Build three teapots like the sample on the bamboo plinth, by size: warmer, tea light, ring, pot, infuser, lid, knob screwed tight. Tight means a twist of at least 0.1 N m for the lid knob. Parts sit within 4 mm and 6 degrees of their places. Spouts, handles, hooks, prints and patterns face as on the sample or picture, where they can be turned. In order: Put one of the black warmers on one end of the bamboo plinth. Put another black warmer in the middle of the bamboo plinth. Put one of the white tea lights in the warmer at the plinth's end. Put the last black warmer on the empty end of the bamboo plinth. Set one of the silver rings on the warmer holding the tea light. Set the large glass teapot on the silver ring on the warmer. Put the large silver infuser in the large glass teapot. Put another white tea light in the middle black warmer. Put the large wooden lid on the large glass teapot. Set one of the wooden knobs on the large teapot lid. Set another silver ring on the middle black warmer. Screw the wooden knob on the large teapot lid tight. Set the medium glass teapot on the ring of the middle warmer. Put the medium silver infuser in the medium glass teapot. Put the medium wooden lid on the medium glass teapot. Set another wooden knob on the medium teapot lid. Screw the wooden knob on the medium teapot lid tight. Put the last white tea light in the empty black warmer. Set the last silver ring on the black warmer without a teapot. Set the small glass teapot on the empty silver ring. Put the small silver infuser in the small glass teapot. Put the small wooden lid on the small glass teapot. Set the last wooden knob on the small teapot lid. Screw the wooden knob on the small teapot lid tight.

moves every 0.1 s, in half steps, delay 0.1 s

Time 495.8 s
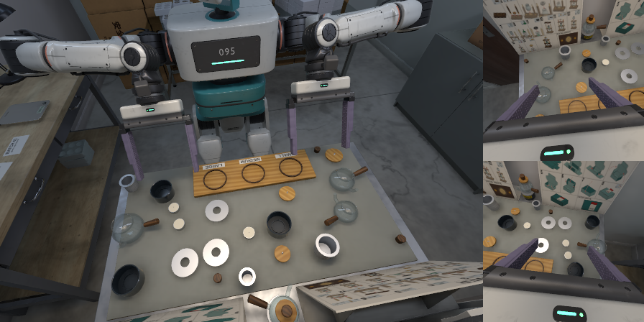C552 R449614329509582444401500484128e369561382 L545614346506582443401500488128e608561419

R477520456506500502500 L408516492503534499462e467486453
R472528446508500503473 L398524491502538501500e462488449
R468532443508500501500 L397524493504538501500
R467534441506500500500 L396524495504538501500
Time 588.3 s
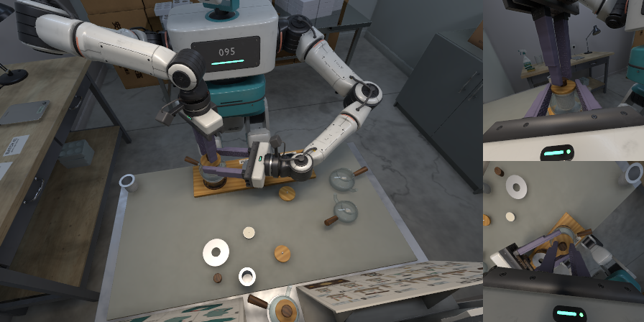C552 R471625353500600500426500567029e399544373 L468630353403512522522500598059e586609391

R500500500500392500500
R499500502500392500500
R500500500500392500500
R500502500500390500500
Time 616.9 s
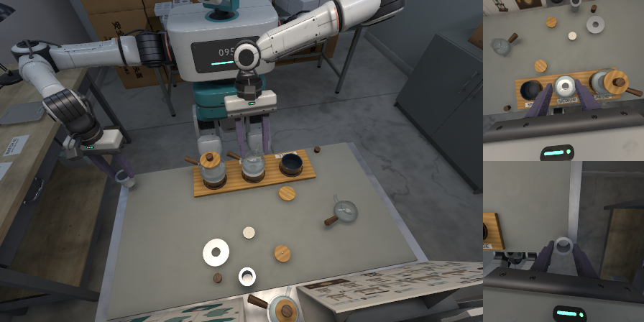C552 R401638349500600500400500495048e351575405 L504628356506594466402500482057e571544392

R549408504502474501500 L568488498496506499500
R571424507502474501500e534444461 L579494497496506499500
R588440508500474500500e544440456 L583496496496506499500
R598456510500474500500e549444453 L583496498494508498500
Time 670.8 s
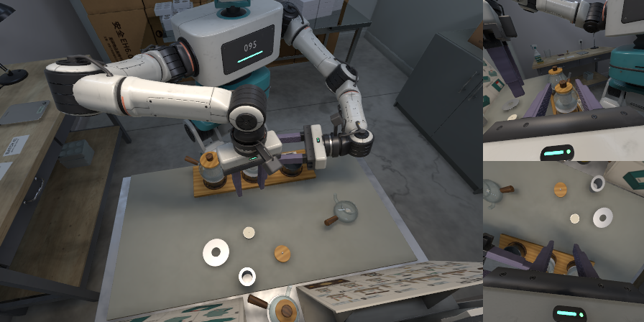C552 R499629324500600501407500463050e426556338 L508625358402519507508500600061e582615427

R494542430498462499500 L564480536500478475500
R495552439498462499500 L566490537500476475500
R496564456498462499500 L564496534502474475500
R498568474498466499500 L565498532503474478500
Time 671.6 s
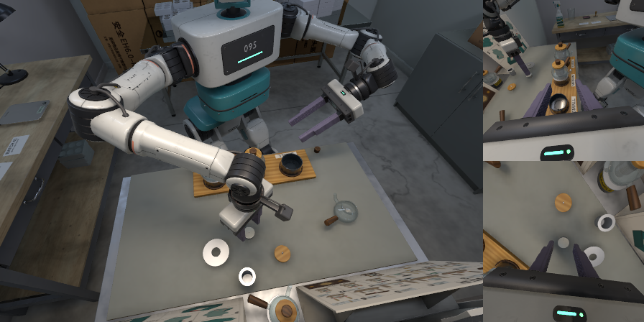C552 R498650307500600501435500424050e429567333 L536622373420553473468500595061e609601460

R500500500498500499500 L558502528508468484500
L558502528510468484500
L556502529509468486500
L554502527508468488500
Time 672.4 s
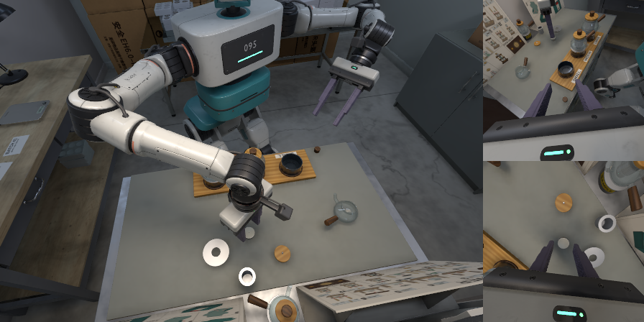C552 R498650307500600500435500424050e429567333 L561622385453572449426500568061e613589489

L552502528511466493500
L550502527511466493500
L550502527511466493500
L550504527510466495500
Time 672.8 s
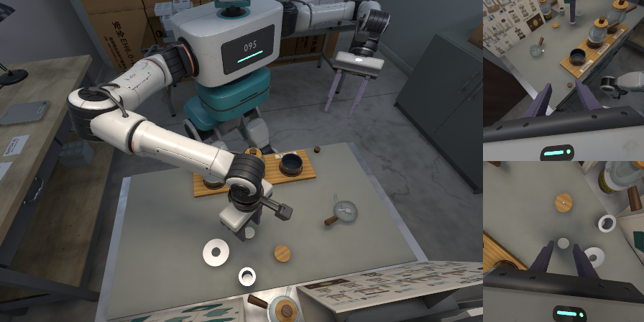C552 R498650307500600500435500424050e429567333 L572623391471578444411500546061e611586499

L550504527509466497500
L547502529509464497500
L546502528509464499500
L546502528509466499500
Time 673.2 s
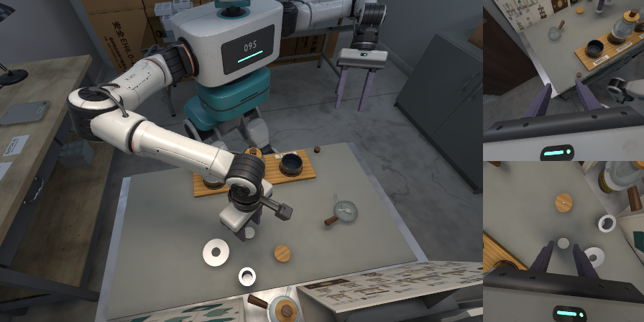C552 R498650307500600500435500424050e429567333 L583623397488582444402500521061e609584505

L548502527509466499500
L546502526509464499500
L546504528506464500500
L543504529506464500500
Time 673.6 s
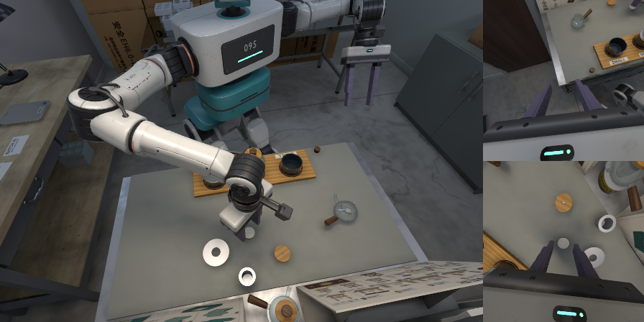C552 R498650307500600500435500424050e429567333 L593624403503586448400500494061e608584508

L543504529506464500500
L544504527506464502500
L542506525504466501500
L537508523502468501500
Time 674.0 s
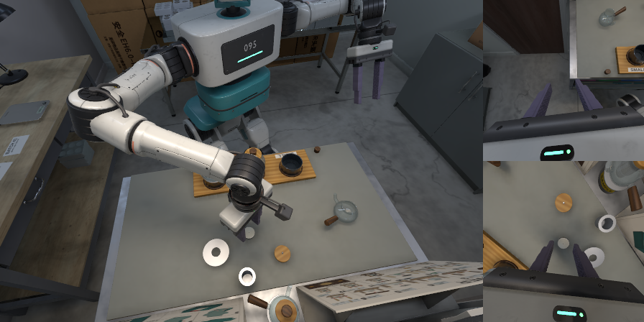C552 R498650307500600500435500424050e429567333 L603625409515588454406499467061e607584511

L526512517502474501500
L514512509503482499500
L505508504
L502502501500498500500
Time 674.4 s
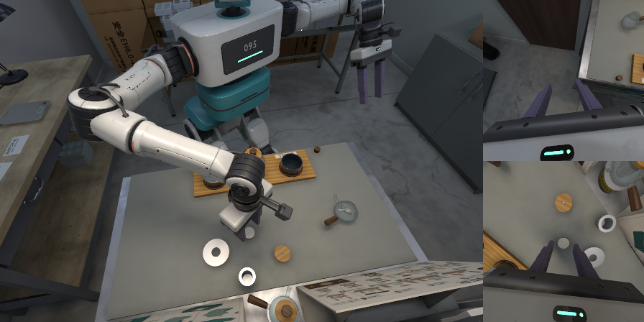C552 R498650307500600500435500424050e429567333 L608627412523588459413500451061e607584512

hold
L500500500
R500504500
R500518500
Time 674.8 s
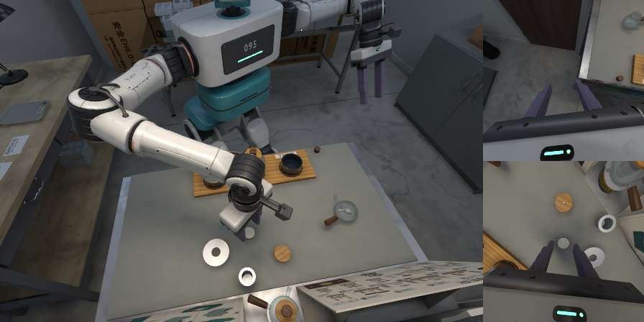C552 R498650307500600500435500424050e429567333 L608627412523588459413500451061e607584512

R499532502
R500534500
R500526500
R500518500
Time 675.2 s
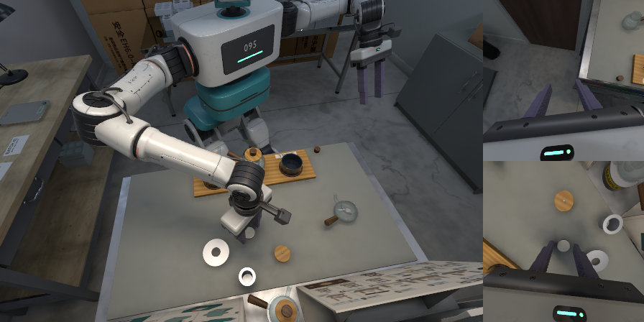C552 R498656307500600500435500424050e430569333 L608627412523588459413500451061e607584512

R498510499
hold
R500500500
R500500500500500500480
hold
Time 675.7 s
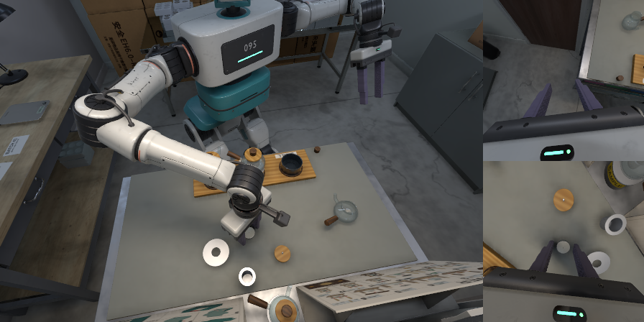C552 R498658307500600500435500424050e430570332 L608627412523588459413500451061e607584512

R500500500
hold
hold
hold
R506490508500498500500
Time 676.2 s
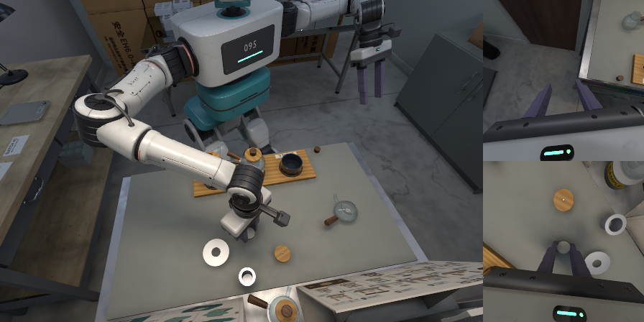C552 R498658307500600500435500424031e430570332 L608627412523588459413500451061e607584512

R514480522500494500500
R528476543500488500500
R540476562500484500500
R550476572500480500500
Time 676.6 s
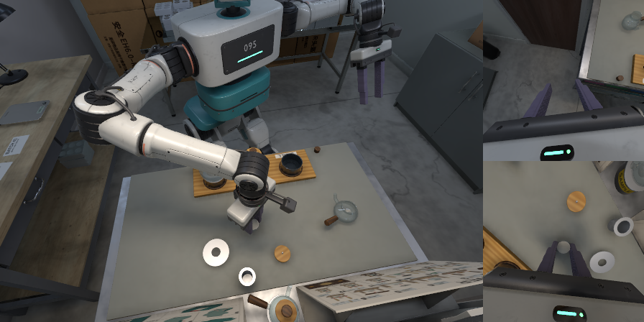C552 R502654314500600500440500420031e431569333 L608627412523588459413500451061e607584512

R552476577502478501500
R554476579502478501500e547476505
R551476580500480500500
R551476580500480500500
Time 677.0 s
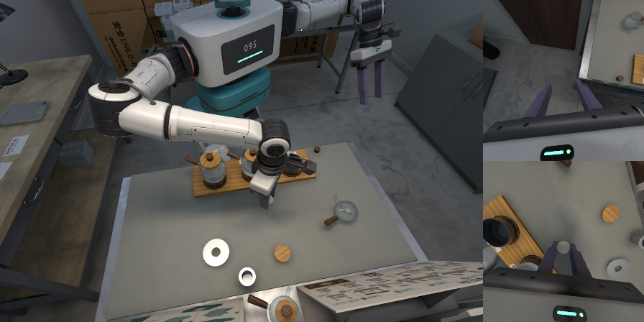C552 R514649331500600500453500412031e439564333 L608627412523588459413500451061e607584512

R553476581502478501500
R554476579502478501500
R552476578500480500500
R551480576501480498500e559482520
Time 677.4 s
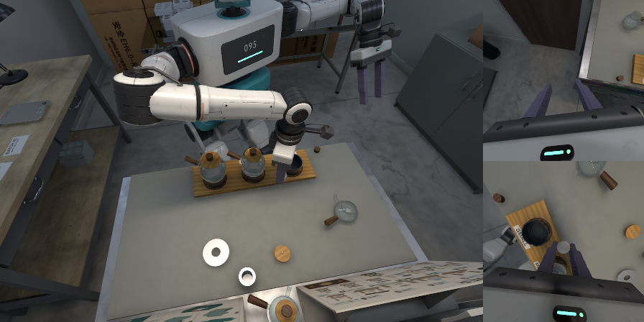C552 R525644348499600500468499405031e452560335 L608627412523588459413500451061e607584512

R546486570503480499500
R535496552500486500500
R520508534500490500500
R509508516
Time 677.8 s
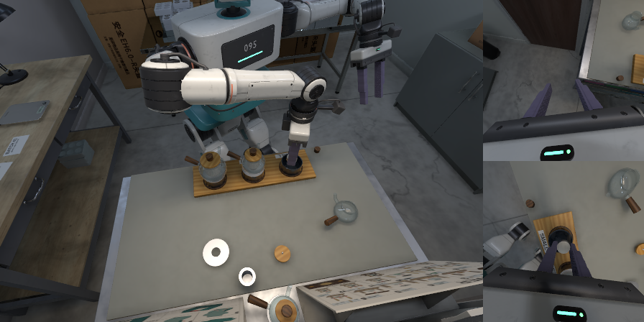C552 R534642363499600499481499402031e465558340 L608627412523588459413500451061e607584512

hold
hold
hold
hold
R502514501
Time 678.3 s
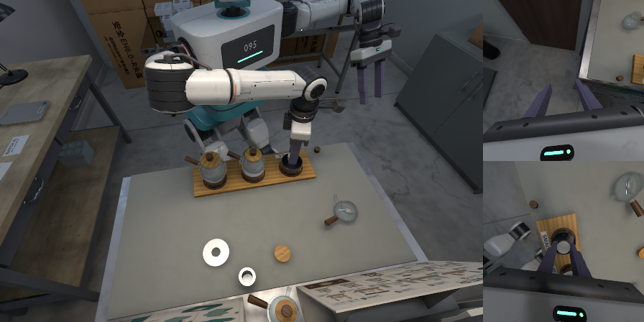C552 R535642363500600500482500402031e465558340 L608627412523588459413500451061e607584512

R502530501
R501540498
R499542497
R500536500
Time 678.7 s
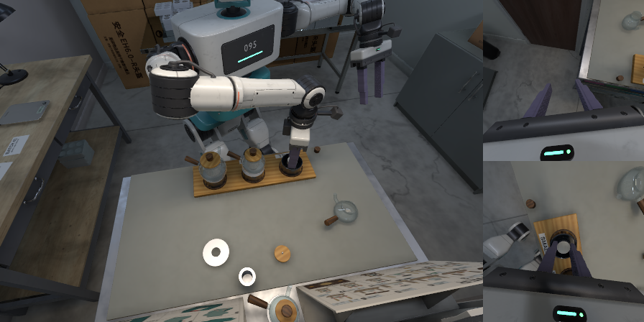C552 R535649363500600500481500402031e467561339 L608627412523588459413500451061e607584512

R499526502
R500514500
hold
hold
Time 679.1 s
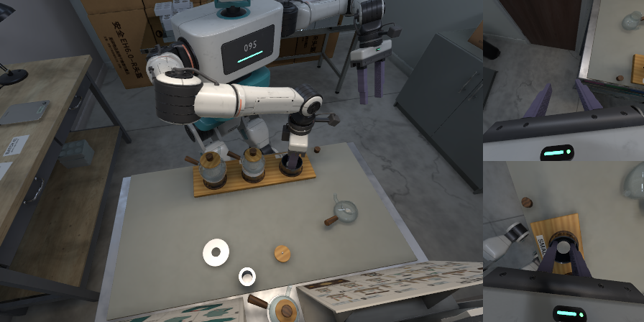C552 R535654363500600500482500402032e468564339 L608627412523588459413500451061e607584512

R500500500500500500503
hold
hold
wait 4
R500488500
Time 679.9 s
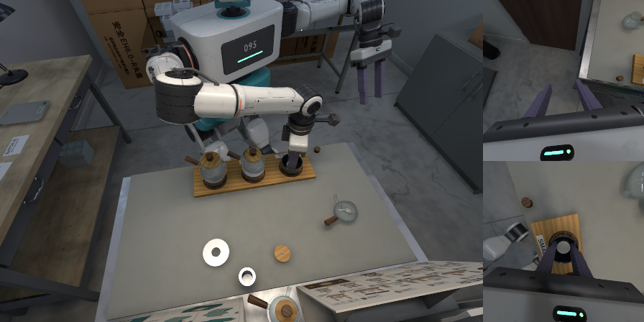C552 R535654363500600500481500402035e468564339 L608627412523588459413500451061e607584512

R500476500
R500468500
R500468500
R500470500
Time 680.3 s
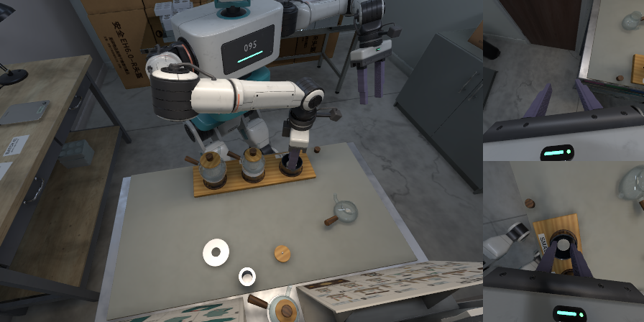C552 R535648363500600500482500402035e467562339 L608627412523588459413500451061e607584512

R500476500
R500486500
hold
hold
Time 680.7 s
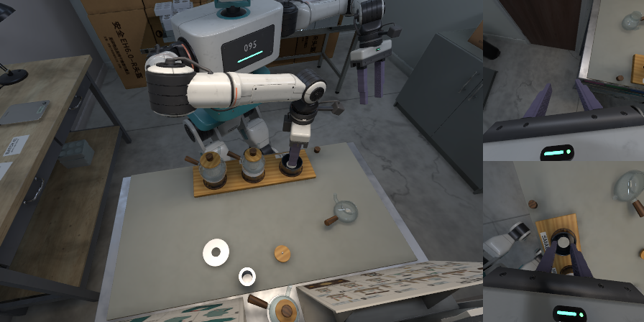C552 R535644363500600500482500402035e466560339 L608627412523588459413500451061e607584512

hold
R497488495501502498500
R490478486499506496500
R473482468498514493500e452482492
R458494450497520491540 Le497494501
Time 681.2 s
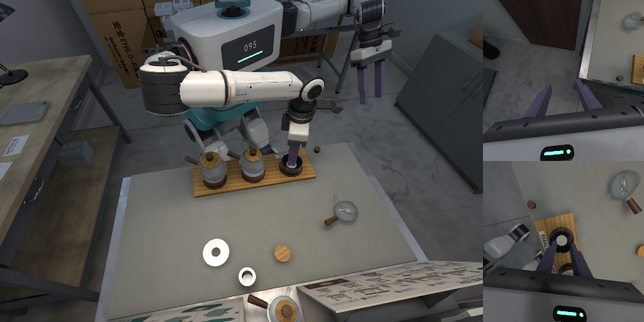C552 R533641361502600499478500402035e463558339 L608627412523588459413500451061e607584512

R446504435496524488540
R438508427496526486540
R435512423494528485540
R437512424494528487540
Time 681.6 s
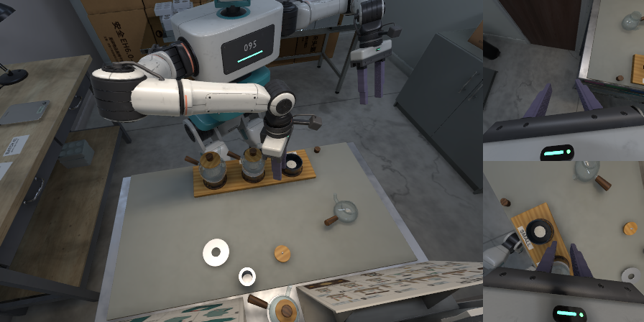C552 R519643344513599494458500409054e438559335 L608627412523588459413500451061e607583512

R437510424494526487534
R435512423491526489500
R435512423489528488500
R436512421489528488500e420526520
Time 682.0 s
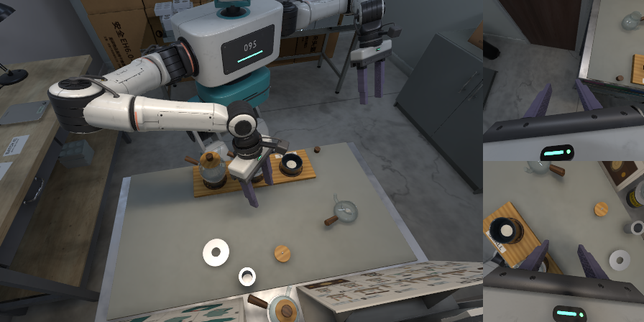C552 R507645329520597486442500418081e422564335 L608627412523588459413500451061e607583512

R436512421491528491500e425528521
R436512421489528490500e433528524
R434512421489528490500e434534526
R433510423488528492500e436544527
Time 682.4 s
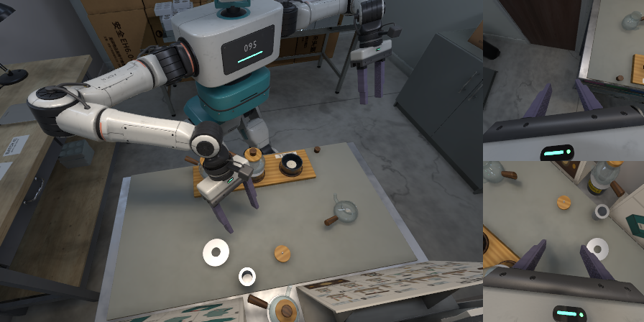C552 R492648312524594474426500432088e405570340 L608627412523588459413500451061e607584512

R434512425488526492500
R441510430487524494500
R455508447489520494500
R470504465492514497500
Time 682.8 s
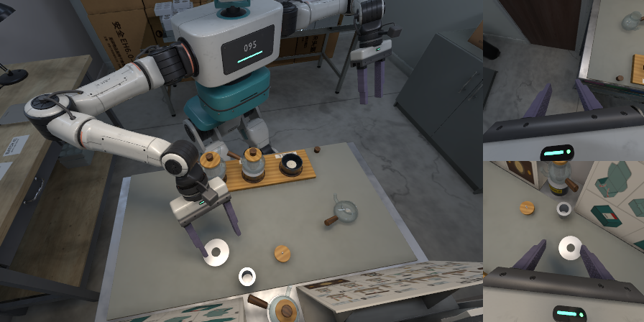C552 R479650297524590462415500448088e393578346 L608627412523588459413500451061e607584512

R483502482
hold
R500500500500500500500
R502500501
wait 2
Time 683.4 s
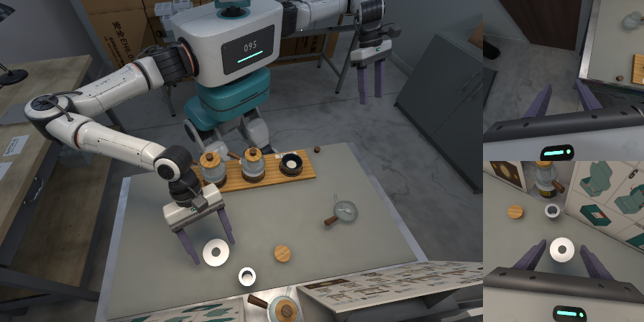C552 R476650293523588459413500451088e391580347 L608627412523588459413500451061e607584512

hold
R500516500
R500530500
R500532500
R500524500
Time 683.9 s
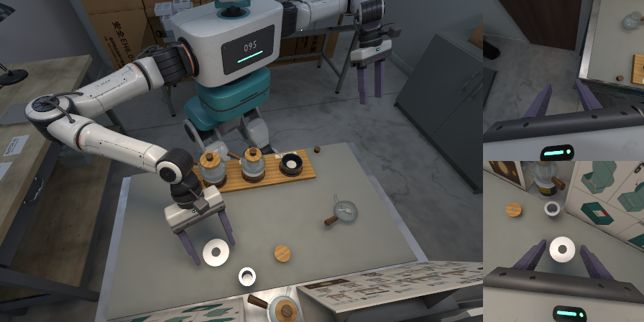C552 R476653293523588459413500451088e392580347 L608627412523588459413500451061e607584512

R500514500
R500508500
hold
hold
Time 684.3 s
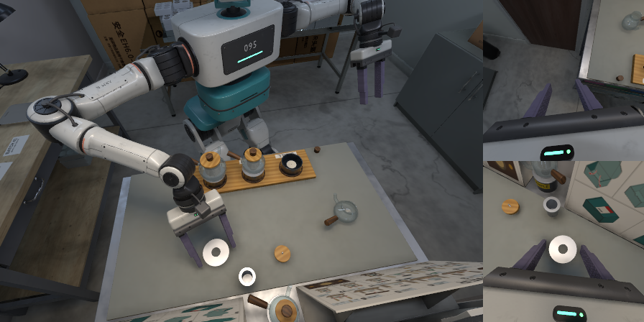C552 R476657293523588459413500451088e392581347 L608627412523588459413500451061e607584512

R500500500500500500480
hold
hold
hold
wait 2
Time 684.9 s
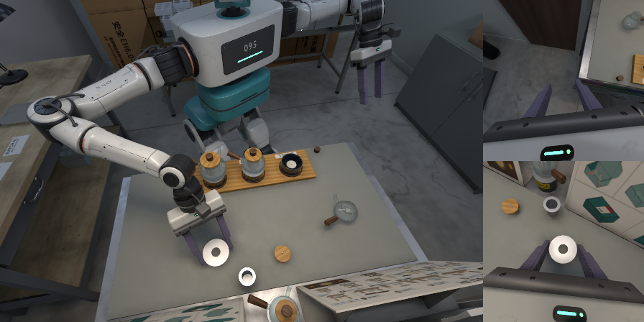C552 R476657293523588459413500451071e392581347 L608627412523588459413500451061e607584512

hold
R500500500500500500496
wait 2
R502480501500496500500 L492494485500502500496
R505456504500492500500 L486490466500506500500
R515438518500486500500 L477496444500510500500
R529430533500482500500 L470504427500512500500e522490423
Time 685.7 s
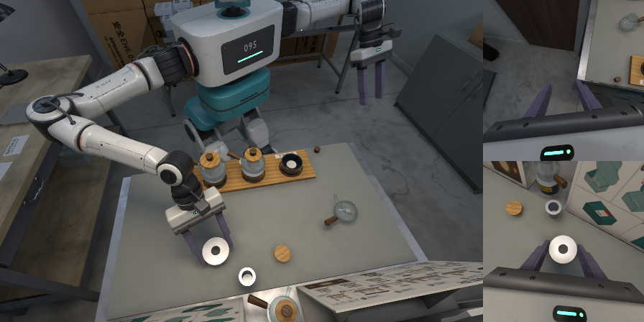C552 R476653293524588460414500449071e391581347 L606626409522588458412500453061e608583508

R546438551500478500500 L465510415500514500500
R558454566500476500500 L463510410498514499500
R564466572500476500500 L462514411500514500500
R566472575501476498500 L464512412500514500500
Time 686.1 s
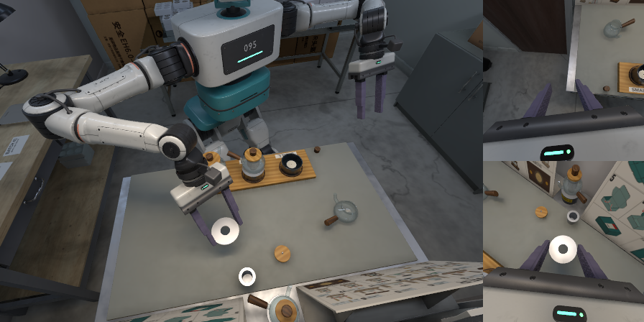C552 R486640304530588464423499436071e393578347 L599628391518588457407500462058e613582489

R568478575501476498500e536472480 L464512412498514499500
R567482577502474501500e543466479 L462514411498514499500
R567484577502474501500e549464479 L462514411498514499500
R567486577501476498500 L462514411498514499500
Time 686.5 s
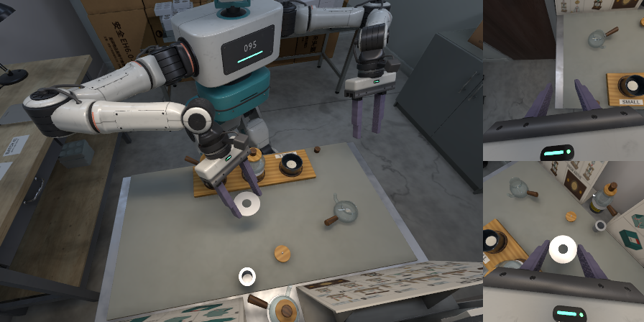C552 R500634321536588470436499423071e401572342 L591631372513589456404500472057e612583469

R569488578501476498500 L464514412497516501500
R569490578500476500500 L464514412497516501500
R569492578500476500500 L464514412498514499500
R566494579501476498500e573472489 L464514412498514499500
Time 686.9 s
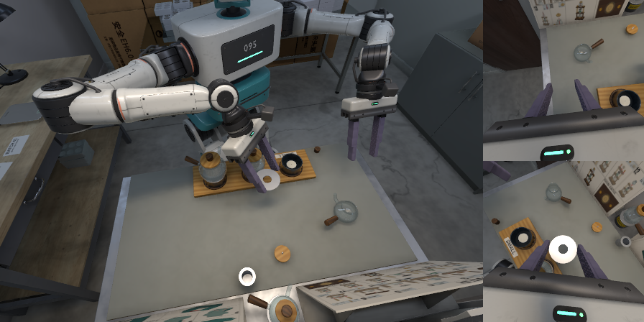C552 R515632338541588477451499413071e415565337 L583634352507589454401500483057e607584451

R566500579503476499500e577474492 L464514412498514499500
R565508577503474499500e578484494 L463514414498514499500
R556526567501476498500 L467514417498514499500
R545538553501480498500 L468512424498512499500
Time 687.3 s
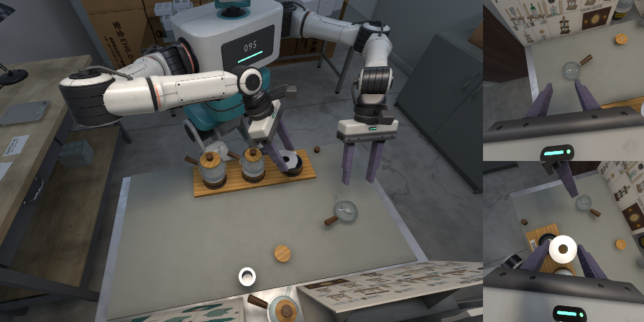C552 R530632355544589485468500405071e432560335 L574637333503589454400500494057e597586434

R527542532500484500500 L475508441498508499500
R511538512500488500500 L486504460498506499500
R501522503 L494502479
hold
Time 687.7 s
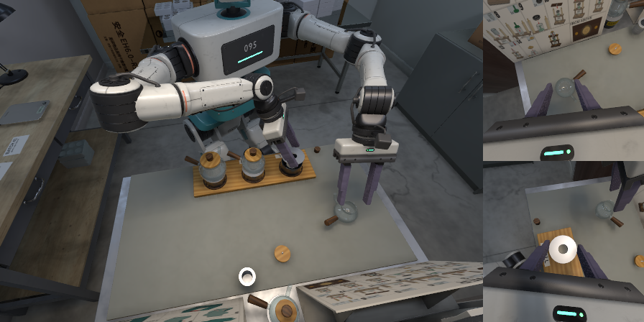C552 R536641363546588491481500402071e442563334 L569639320500589454400500501057e588587424

hold
R500500500
hold
hold
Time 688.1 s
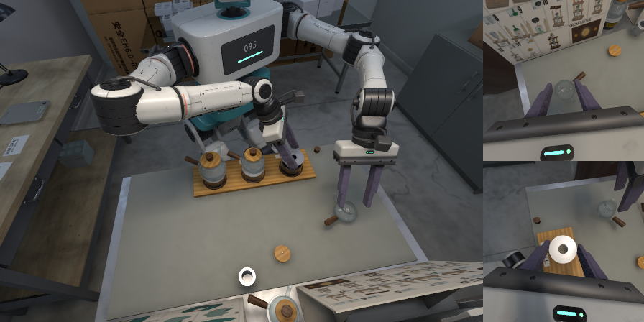C552 R536641363546588491481500402071e442564333 L568639319500588453400500501057e587587423

R498502499501500509500 L502516501
R498506499503500518500 L500532500
R500508500504500520500 L500536500
R498510499503500516500 L500528500
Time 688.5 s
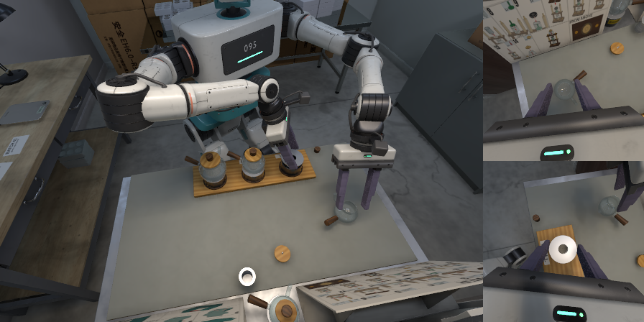C552 R536642363538592492481500402071e445563334 L569644319500588453400500501057e587589423

R497512501503500509500 L500516500
R500514500
R504512499e506500500
R507508498499500497500e506496502
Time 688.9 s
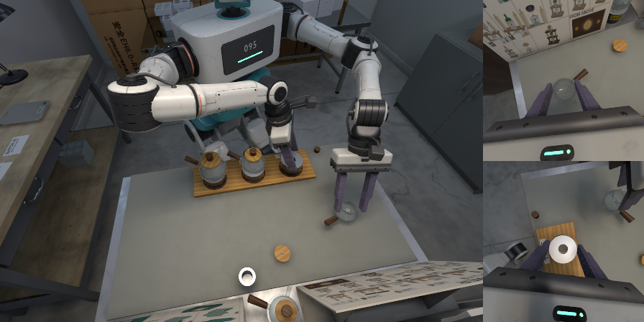C552 R536645363533594494481500402071e449563334 L569647319500588453400500501057e587591424

R505504497496500492500
R500504500497500484500
R496504501496500480500
R496504501497500482500
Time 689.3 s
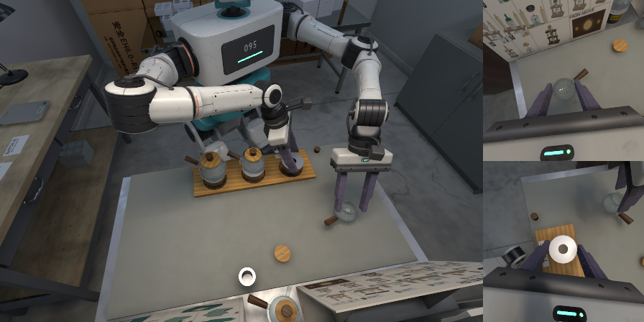C552 R537646362540591492481500402071e447563334 L569647319500588453400500501057e587591424

R499502502499500489500
hold
hold
R500502500500500500510 L500500500500500500478
hold
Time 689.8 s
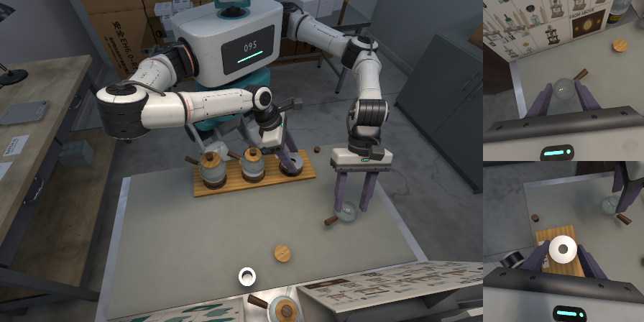C552 R536647363546588491481500402071e443566333 L569647319500588453400500501057e587591424

hold
hold
R500500500
hold
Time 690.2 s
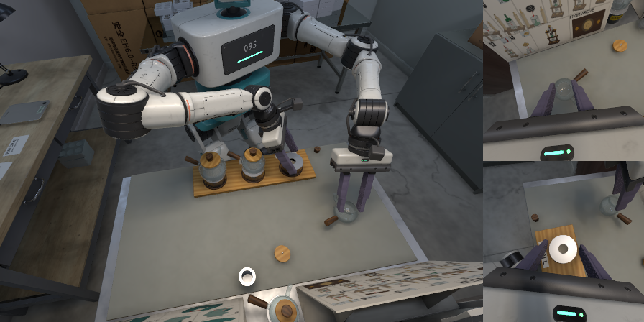C552 R536647363546588491481500402081e443566333 L569647319500588453400500501039e587591424

hold
L500500500500500500496
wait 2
R499482497 L500484500500504500500
R496466492500502500500 L497466501500508500500
R488466473500508500500 L494446506500516500500
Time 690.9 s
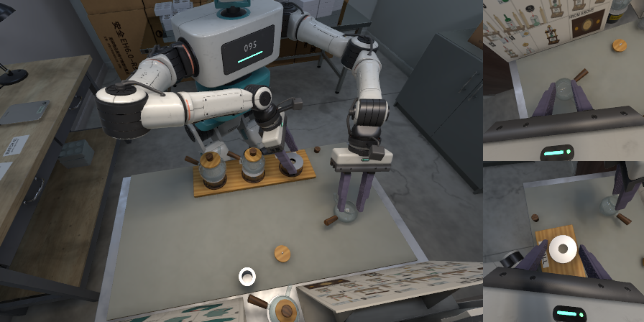C552 R536645362546588491481500402081e442565333 L569646319499588453400500503039e587590424

R476476446499514502500 L487438513500524500500
R465486421500518500500e442500504 L476440528500528500500
R460492406500520500476 L463448542500528500500
R456496403500522500500 L453462552499530502500
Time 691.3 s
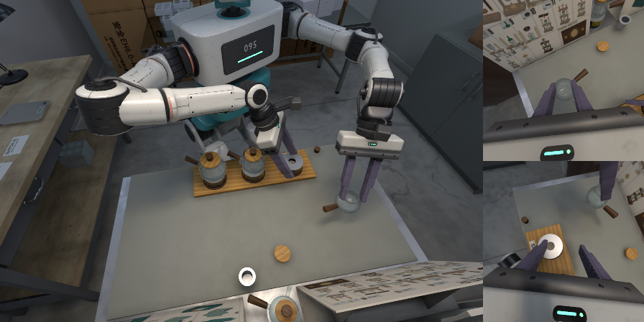C552 R532640352545588487472500404081e433564334 L566634322492588454402501518039e590585426

R455498401499524502500 L448476561502530501500
R455500401499524502500 L447488564502530501500
R455500401498522499500e456510511 L446492566502532501500
R455500401498522499500 L446496566501532503500e521504526
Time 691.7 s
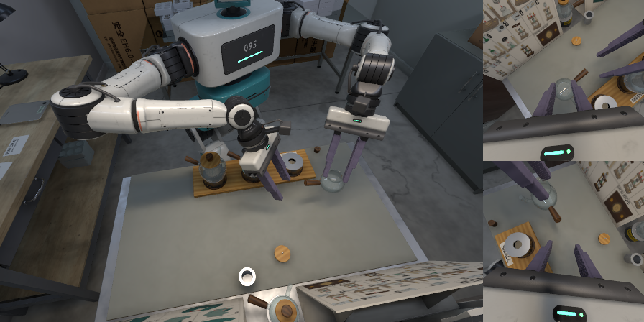C552 R522639330542588480456500410057e420568335 L555627335482588456408501540039e596584432

R457498401500524500500 L446498566501530503500
R455500401499524502500 L446500566502530501500
R455502401499522502500 L447506564502530501500
R457500401498522499500 L451506559502528501500
